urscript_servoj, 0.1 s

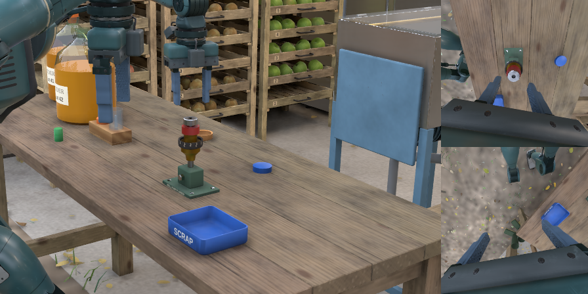R joints 114 51 -86 119 -66 102 -108, 353 -184 327, 1 0 -100, 0 100 0, 110. L joints 125 64 -124 113 102 -82 -20, 409 304 212, 1 -1 -100, 90 43 0, 56. Torso joints 324. Base. Camera 606 -1254 622, -8 95 -32, 100 9 1
servoj([1.9825, 0.8845, -1.4942, 2.0813, -1.1461, 1.7737, -1.8887]) # right
rq_move(0) # right
servoj([2.1734, 1.1142, -2.1629, 1.9794, 1.7883, -1.4268, -0.3509]) # left
rq_move(126) # left
set_torso([0.324])
set_base([0.000, 0.000, 0.0000])

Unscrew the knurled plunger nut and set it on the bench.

servoj([2.1189, 1.1193, -2.1714, 1.9918, 1.7437, -1.3806, -0.4449]) # left
rq_move(151) # left
set_base([0.000, 0.000, 0.0001])
